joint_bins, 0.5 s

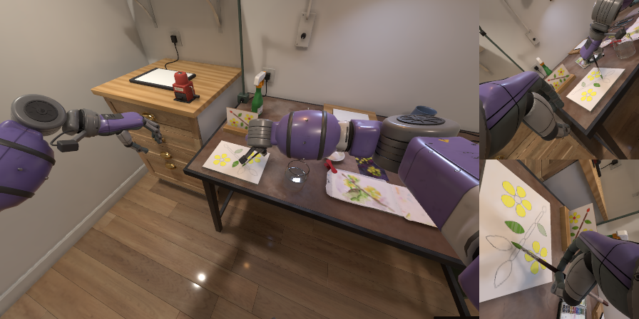R joints 101 43 -91 96 29 -74 45, 604 -237 77, 6 -51 -86, 98 19 -4, 0, tips 18 37 106, 19 54 108, 6 45 63, -10 43 56. L joints 83 38 -39 80 89 -66 -39, 619 131 189, 13 -25 -96, -45 85 -28, 32, tips 15 -23 124, 21 -70 126, 4 -70 125, -13 -71 122. Torso joints 392. Base. Camera 176 -22 522, 66 -19 -72, -28 -96 0

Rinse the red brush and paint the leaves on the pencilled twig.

130 126 129 124 130 129 125 0 128 128 128 128 128 128 128 128 128 128 128 128 128 128 128 128 128 128 128 84 128 128 128 128 128 128 128 128 128 128 128 128 128 128 128 128
